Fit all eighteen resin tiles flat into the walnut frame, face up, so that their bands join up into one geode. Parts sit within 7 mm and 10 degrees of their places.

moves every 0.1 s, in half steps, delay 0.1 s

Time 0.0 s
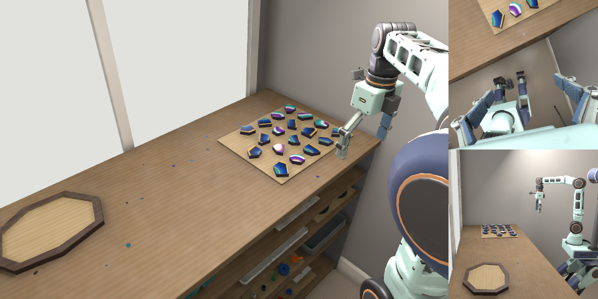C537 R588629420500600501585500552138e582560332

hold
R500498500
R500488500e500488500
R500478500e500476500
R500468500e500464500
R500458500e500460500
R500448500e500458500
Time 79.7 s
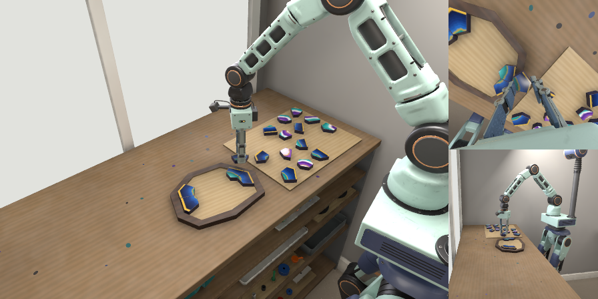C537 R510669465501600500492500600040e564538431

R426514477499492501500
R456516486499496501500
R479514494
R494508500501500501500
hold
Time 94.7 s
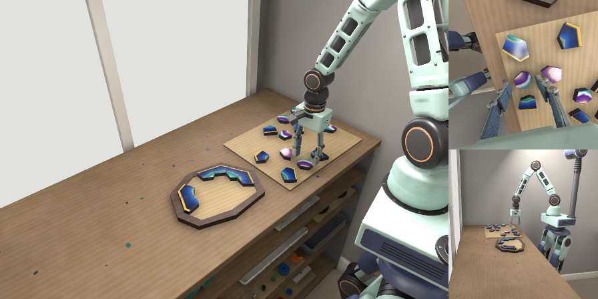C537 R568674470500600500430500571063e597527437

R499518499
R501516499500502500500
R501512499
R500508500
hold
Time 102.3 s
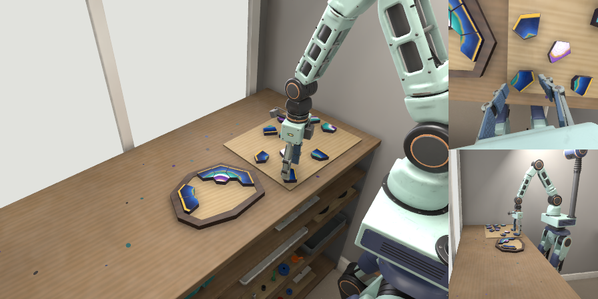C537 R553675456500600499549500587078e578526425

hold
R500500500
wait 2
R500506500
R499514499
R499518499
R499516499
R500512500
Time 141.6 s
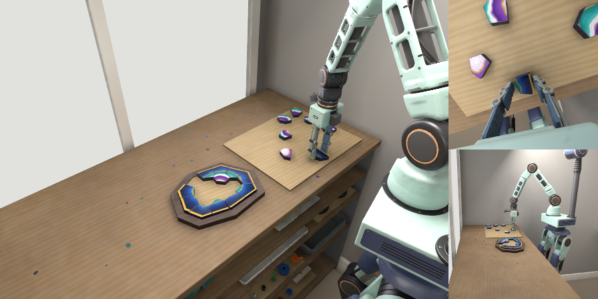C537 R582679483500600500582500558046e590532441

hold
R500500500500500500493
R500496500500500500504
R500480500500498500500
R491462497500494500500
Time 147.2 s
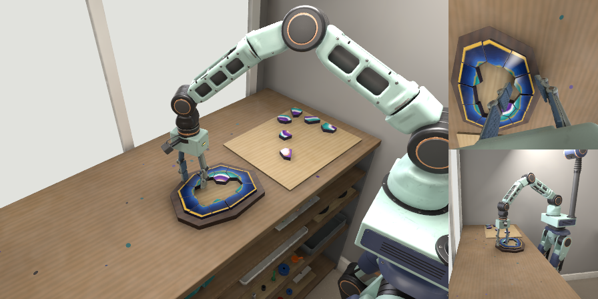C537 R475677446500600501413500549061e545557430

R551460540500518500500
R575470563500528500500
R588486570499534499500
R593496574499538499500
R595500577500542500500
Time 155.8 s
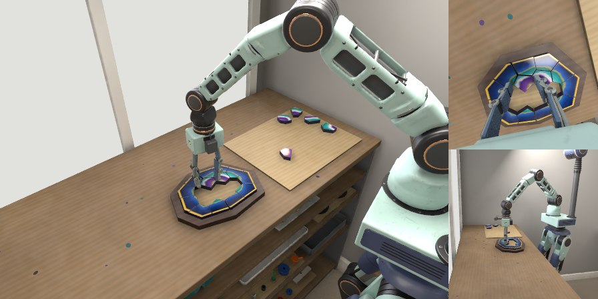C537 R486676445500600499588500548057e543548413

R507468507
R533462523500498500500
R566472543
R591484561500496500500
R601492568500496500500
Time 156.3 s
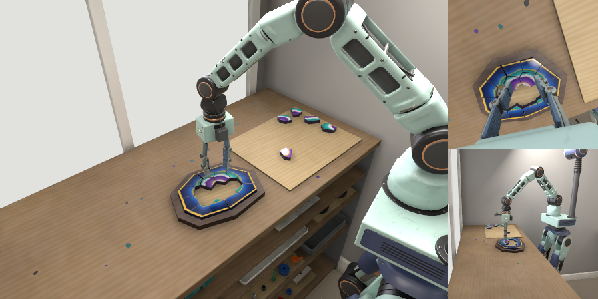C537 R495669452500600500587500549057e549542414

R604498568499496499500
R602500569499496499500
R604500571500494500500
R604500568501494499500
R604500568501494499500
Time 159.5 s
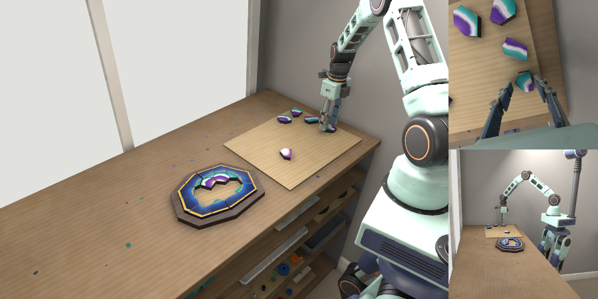C537 R601677524500600499576500565057e602548460

R500504500
hold
hold
hold
R500498500500500500484
hold
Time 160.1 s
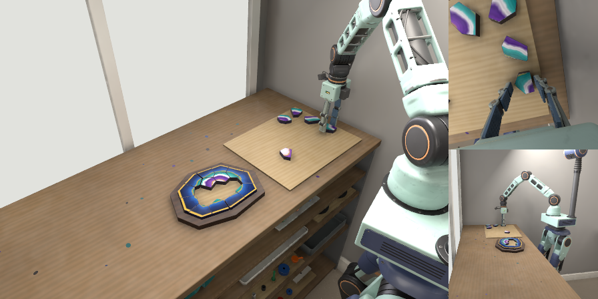C537 R601679524500600499576500565057e602548461

hold
hold
R500500500500500500493
hold
R500490500
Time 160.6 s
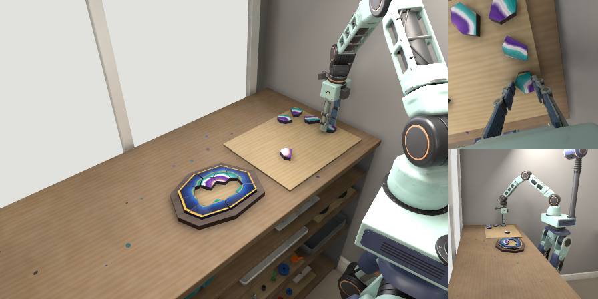C537 R601678524500600499576500565045e602548461

R500470500
R483456486500496500500
R454456459500488500500
R428466437499482499500
R412482425499478499500
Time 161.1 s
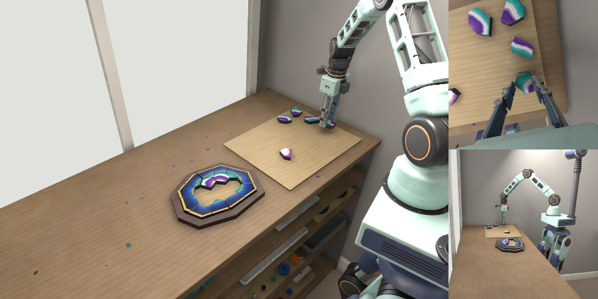C537 R597671521500600500573500568045e601542455

R406496422500474500500
R404500418499472501500
R406498419497472500500
R407500420497470500500
R407500420500468500500
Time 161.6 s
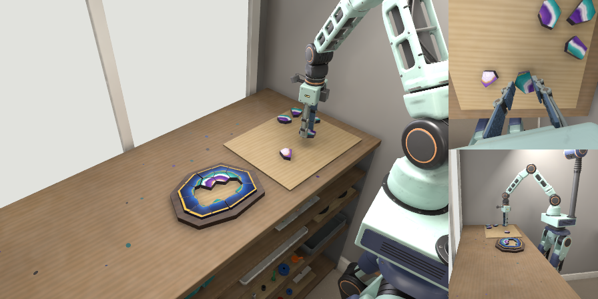C537 R572668499501600500555500583045e590533443

R407500420500466500500
R404500421499466501500
R404500421499466501500
R406500419499466501500
R407500420500464500500e457500464
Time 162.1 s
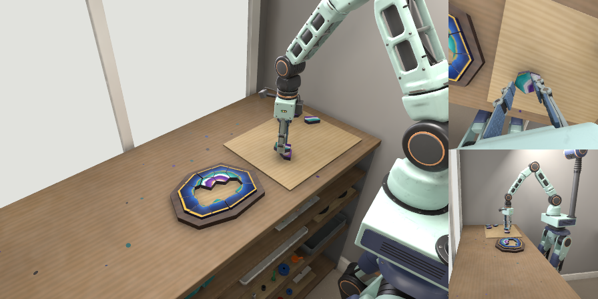C537 R546668477501600500527500596045e580530434

R407500420499466501500e455504466
R407500420499468501500e458506469
R407500420499468501500e460508473
R406500419500468500500e457512473
R406500422500470500500
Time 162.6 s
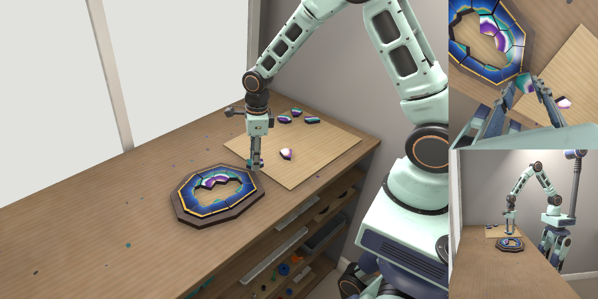C537 R521668455501600500495500600045e568531425

R404500421499472501500
R407502423499476501500
R406502422500478503500
R419508431501482501500
R442512448500488500500
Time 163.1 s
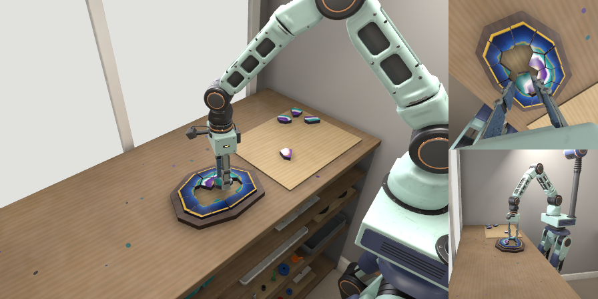C537 R496669434501600500471500596045e556537417

R465514470499494501500
R483514486
R496510496
hold
hold
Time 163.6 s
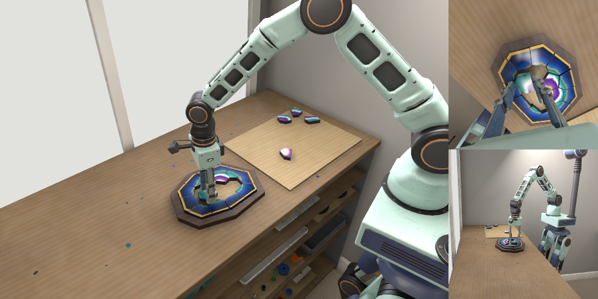C537 R487672426500600500465500594045e549542415

hold
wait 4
R499502501
R496504502
R496506502500502500500
R499508501
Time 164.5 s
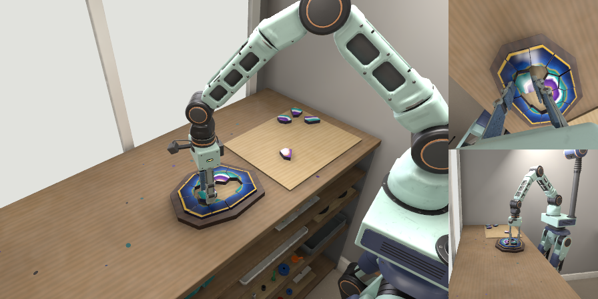C537 R486673426500600500465500594045e549542415

R500510500
R500512500
R499510499
R498508496
R498506493
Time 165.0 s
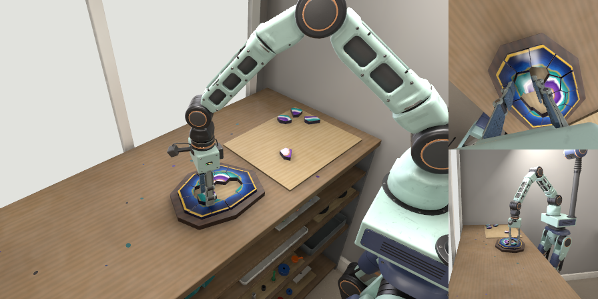C537 R486675426500600500466500594045e548544415

hold
hold
R500500500500500500512
hold
hold
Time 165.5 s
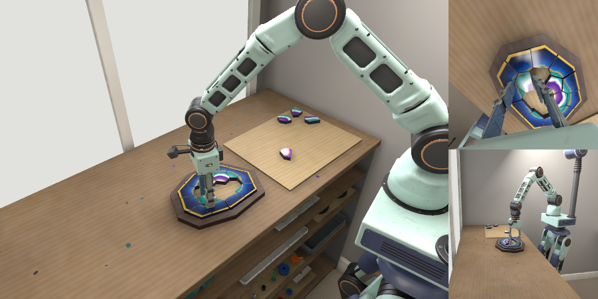C537 R486676425500600500466500594053e547544415

hold
hold
R503488503
R504470507
R522462532500508500500
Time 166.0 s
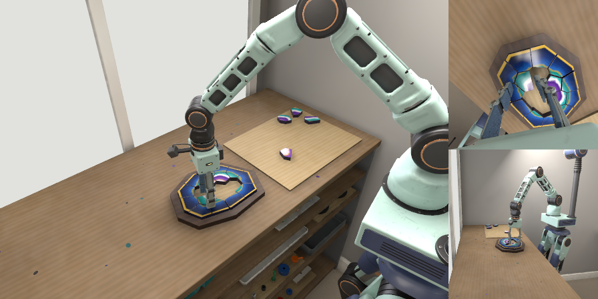C537 R486674426500600500466500594057e548544415

R546470565500520500500
R565482592500530500500
R572492601500536500500
R575500604499540499500
R572500604499542499500
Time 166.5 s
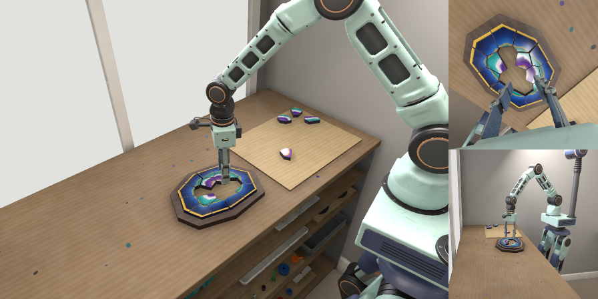C537 R501668446500600500490500599057e557537421

R575500607501544499500
R575500604501546499500
R575500604501550499500
R574502606500552500500
R572502604500552500500
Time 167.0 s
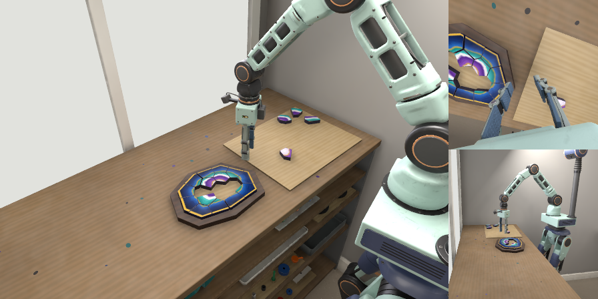C537 R521668475500600499533501594057e566537431

R574500606501552499500
R572498604501550499500
R574500606501552499500
R575502604503552500500
R575502604503550500500
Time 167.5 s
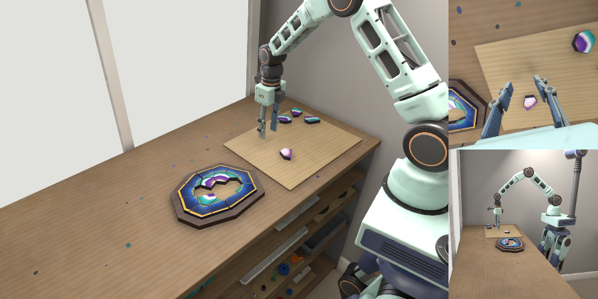C537 R541669504501600499574500567057e572542443

R572500604500548500500
R574500606500546500500
R575500607501544499500
R574500606503542500500
R572502604503540500500
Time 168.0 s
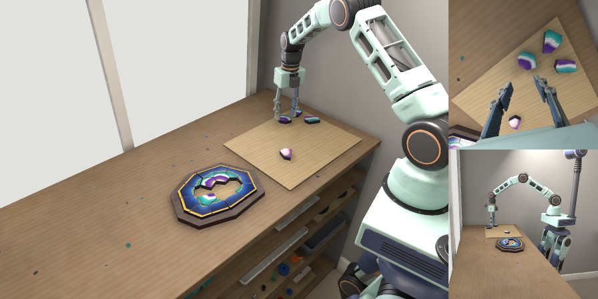C537 R561668532500600499595500530057e579554457

R572506604503536500500
R562514589501526501500
R544524564501516501500
R525524538503508500500
R509518517
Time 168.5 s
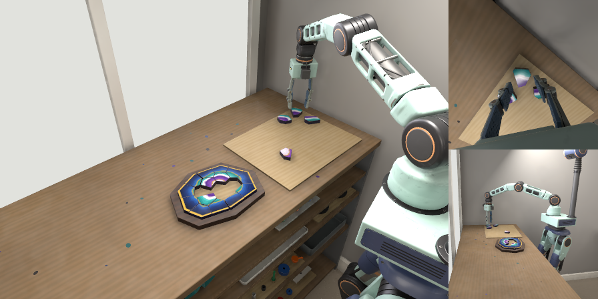C537 R577672554499600499600501505057e588575471

R500510506
hold
hold
hold
hold
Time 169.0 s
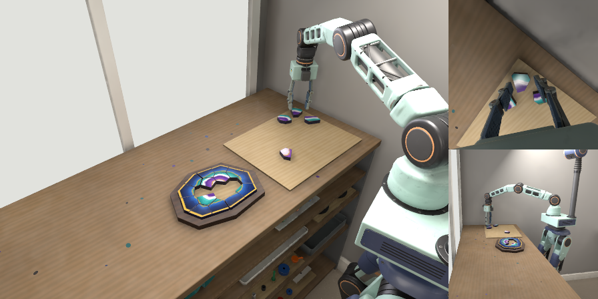C537 R577674556500600500600500504057e589579473

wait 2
R499506499500498500500
R497512497500496500500
R496516499
R497514500
R500512500
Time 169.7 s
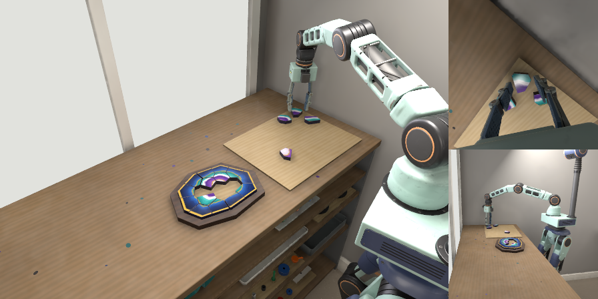C537 R577676555500600500600500506057e589579473

R500508500
hold
hold
hold
R501500499500500500484
hold
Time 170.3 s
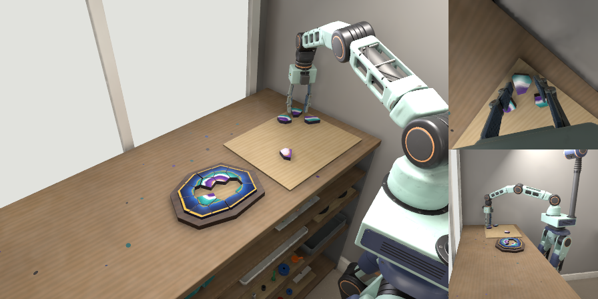C537 R577678555500600500600500506057e589580473

R500500500
hold
R500500500500500500492
hold
R499490499
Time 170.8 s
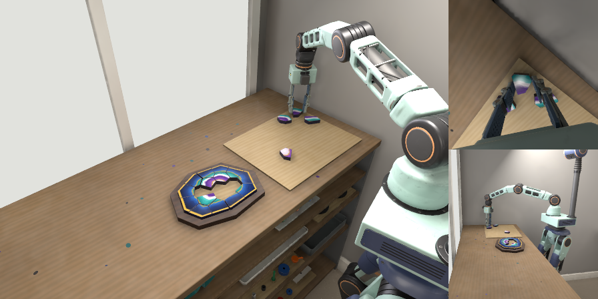C537 R577678555500600500600500506045e589580473

R499470499500498500504
R484456482500492500500
R460454452499482499500
R440466424499472499500
R427480409499466499500
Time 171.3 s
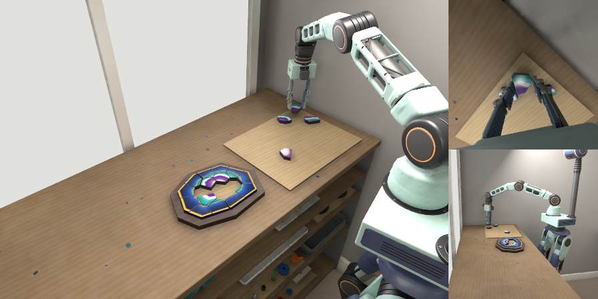C537 R573671551500600500599501513045e586571469

R424494403499462499500
R422500402499458501500
R422500402499456501500
R424498403499454499500
R422500402499452499500
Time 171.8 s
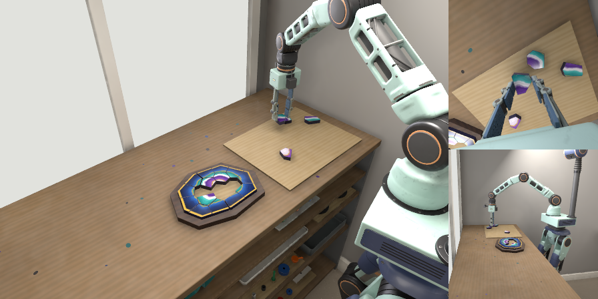C537 R552668525500600500588500547045e577551455

R422500402497450500500
R424500403499448501500
R422498404499448501500
R422500402499448499500
R424500403499450499500
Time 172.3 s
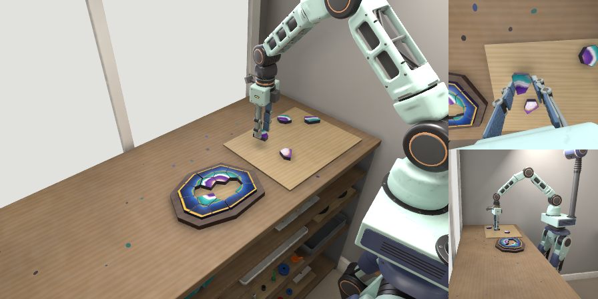C537 R531668498500600500556500583045e570542442

R422500404499450501500
R422500404499450501500
R422500404499452501500
R422500402500454500500e465500459
R424498403500456500500e463504457
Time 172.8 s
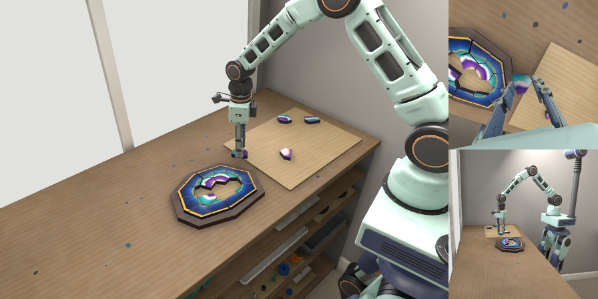C537 R510668472500600500512500599045e563540432

R424498403499458501500
R422502404499462501500
R424504406500466500500
R434508418500474500500
R450512439499484501500
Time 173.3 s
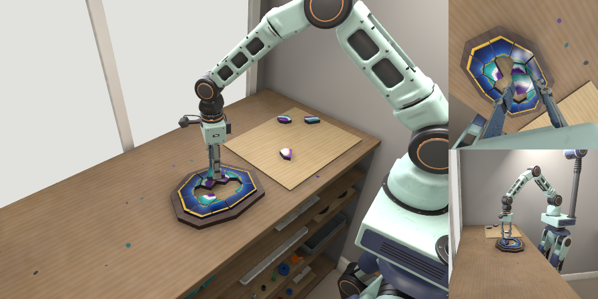C537 R490668445501600500475500597045e553542422

R471516464499492501500
R487514485
R496510496
hold
hold
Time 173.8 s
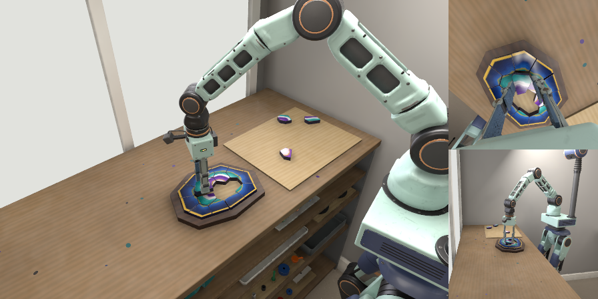C537 R482672436501600500467500594045e548546419

hold
hold
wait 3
R499502501500498500500
R499506501
R500508500
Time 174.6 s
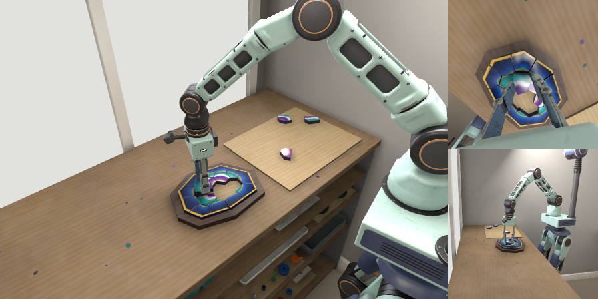C537 R482672436500600500467500594045e548546419

R500510500
R500510500
R499512501
R497510500
R497508500
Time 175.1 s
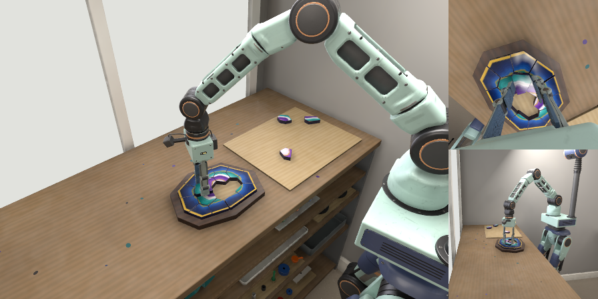C537 R482675436500600500467500594045e546548419

hold
hold
R500500500
hold
R500500500500500500515
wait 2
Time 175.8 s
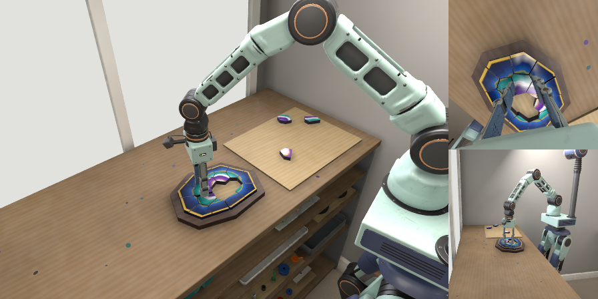C537 R481676436500600500466500594048e546549419

hold
R501492501
R504472507
R520462525500502500500
R545468557500504500500
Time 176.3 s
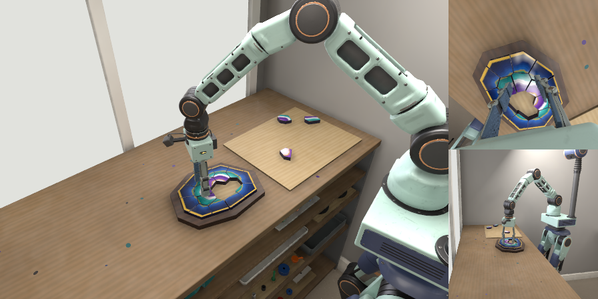C537 R482673437500600500467500594060e547547419

R565480586500508500500
R575492598499510499500
R579498603499512499500
R578500601500512500500
R579500603500514500500
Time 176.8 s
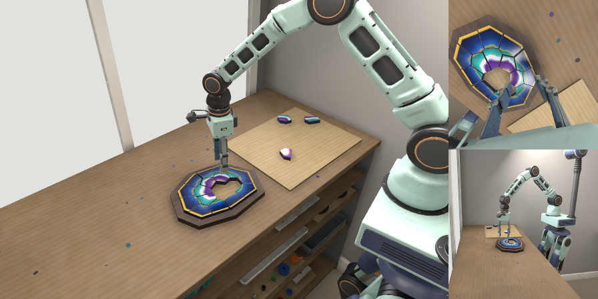C537 R498668459500600500474500596060e558541429

R578500601500514500500
R578500604501514499500
R579500603501514499500
R579500603500516500500
R579500605500516500500
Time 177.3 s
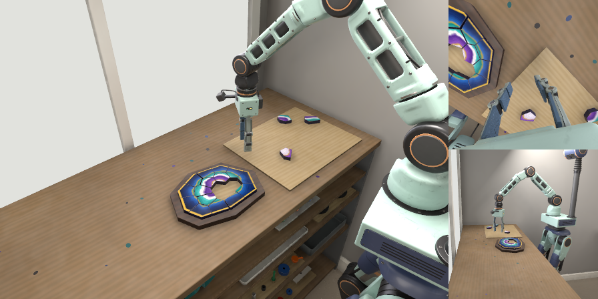C537 R520668487500600500486500599060e569542441

R579502603501514499500
R578502601501514499500
R578500604500514500500
R578500604500514500500
R578502601503512500500
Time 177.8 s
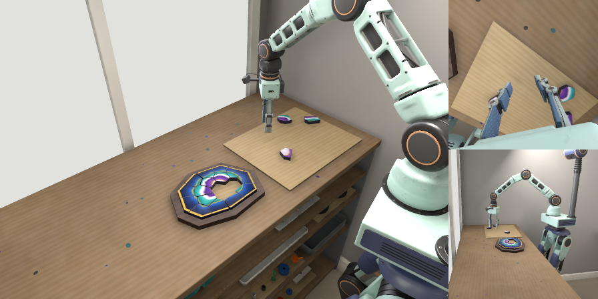C537 R541668515500600499500501600060e579549454

R576504600503510500500
R569510590500508500500
R551522568500506500500
R531526540
R513520518
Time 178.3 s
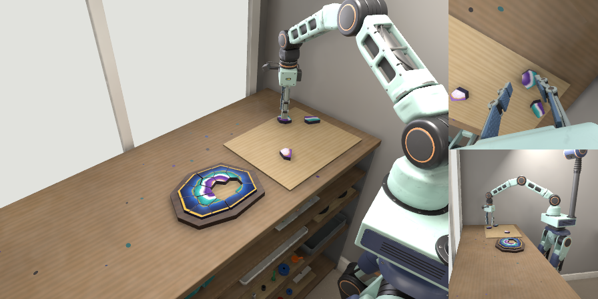C537 R560671539500600499509501600060e588563466

R503512506
hold
hold
hold
hold
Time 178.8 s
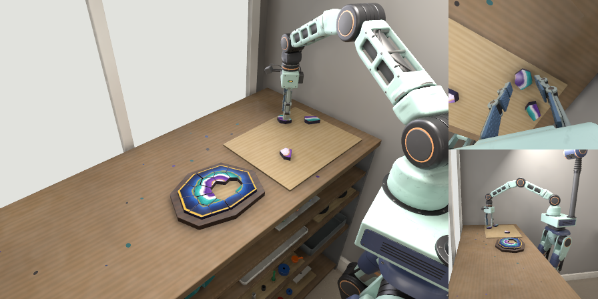C537 R562674542500600499509501600060e588566468

hold
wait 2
R497508500
R497514500
R497518500
R500516500
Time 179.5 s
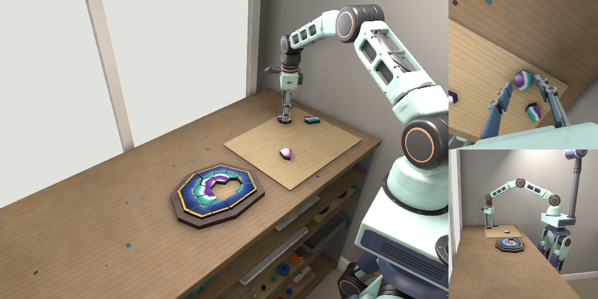C537 R561676542500600499509500600060e588567468

R500514500
R500510500
hold
hold
hold
R500500500500500500484
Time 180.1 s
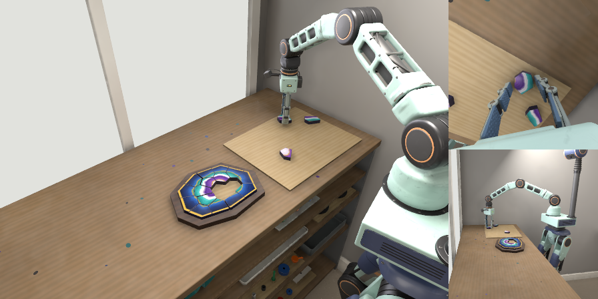C537 R561678542500600500509500600060e588568469

hold
hold
hold
R500500500500500500492
hold
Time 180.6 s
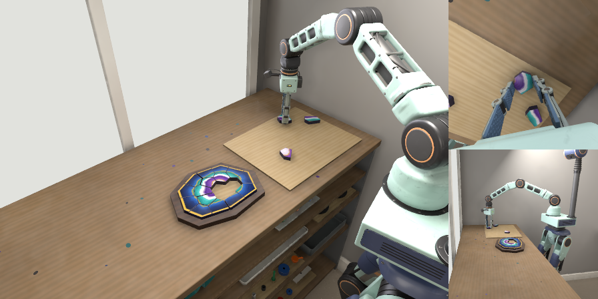C537 R561678542500600500509500600048e588568469

R500490500
R499472499500500500504
R488456481500504500500
R472454448500512500500
R455464419500518500500
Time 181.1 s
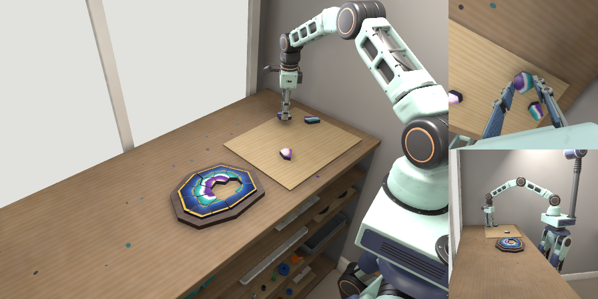C537 R560672539500600500512500599048e588564467

R445480401499522499500
R439494396499524499500
R441500397499526499500
R441500394499528499500
R441500394500530500500
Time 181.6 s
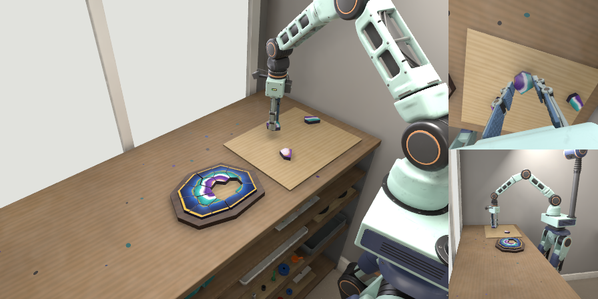C537 R544668512501600500533500594048e579547452

R439500396500530500500
R441498397497530500500
R439498396497530500500
R439500396500532500500
R439500396500532500500
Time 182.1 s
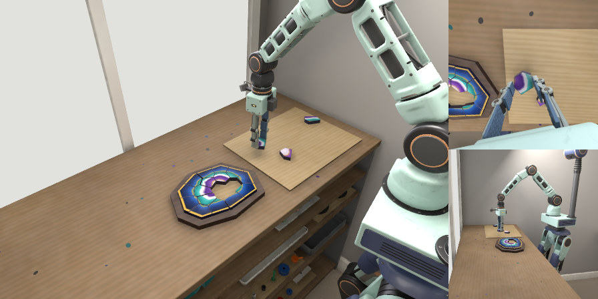C537 R528668484500600500559500581048e569538436

R439500396499530499500
R442500395499528499500
R441500394500526500500
R441500397499524501500
R442504401499522501500
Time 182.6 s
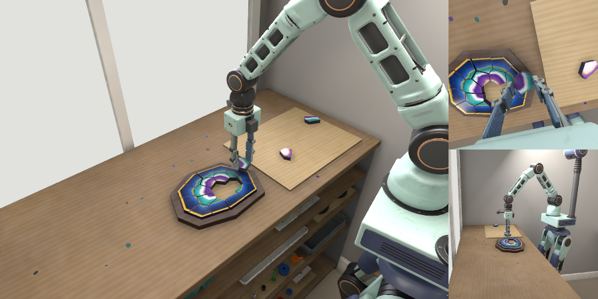C537 R512668455501600500578500563048e560535420

R451508415499516501500
R464514436500510500500
R478516462
R490514485
R497508497
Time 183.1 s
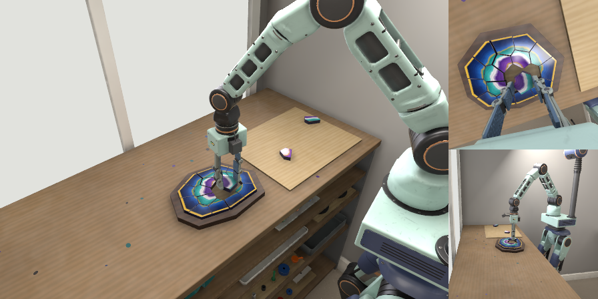C537 R502671437501600500584500554048e553536409

hold
hold
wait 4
R500500500500502500500
R497504500500506500500
R497506500500508500500
